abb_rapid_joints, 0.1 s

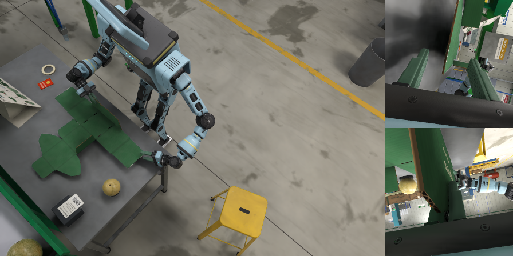R joints 25 19 -12 116 77 -88 125, 379 -85 133, 0 86 -50, -100 0 0, 3. L joints 7 53 -6 83 138 -64 -20, 404 367 55, 42 -88 -23, 0 -25 97, 57. Torso joints 480. Base. Camera 772 908 1647, -40 -25 -88, -67 74 9
T_ROB_R: MoveAbsJ [25.1,19.2,-11.7,116.0,77.3,-88.2,125.5], vmax, fine, tool0;
T_ROB_R: g_MoveTo 2.8;
T_ROB_L: MoveAbsJ [7.2,53.2,-6.5,83.0,138.1,-63.6,-20.3], vmax, fine, tool0;
T_ROB_L: g_MoveTo 57.5;
Set_torso [479.7];
Set_base [0.0,0.0,0.0];

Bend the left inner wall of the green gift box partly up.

T_ROB_R: MoveAbsJ [24.6,19.0,-11.1,115.4,78.2,-87.8,124.5], vmax, fine, tool0;
T_ROB_R: g_MoveTo 0.0;
T_ROB_L: MoveAbsJ [9.0,51.7,-8.4,84.1,136.2,-61.4,-18.9], vmax, fine, tool0;
Set_base [0.1,-0.1,0.0];
